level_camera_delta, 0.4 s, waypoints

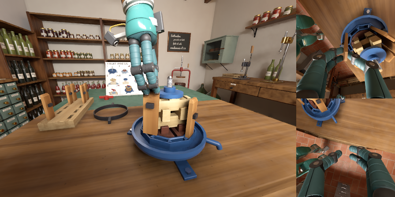R 334 39 122, -22 92 33, 86 3 51, 17, tips 0 -18 146, 12 17 147, -12 17 147. L 9 46 237, 18 98 -8, 30 2 95, 5, tips 0 11 145, 12 -11 147, -12 -11 146. Base. Head 24 17. Camera 242, 0 30 96, 100 0 0

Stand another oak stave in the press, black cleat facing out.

R500500500500500500501t500501500i500500500m500500500 L520503497499510499495t500486493i500512495m500510496 B500500500 E499500
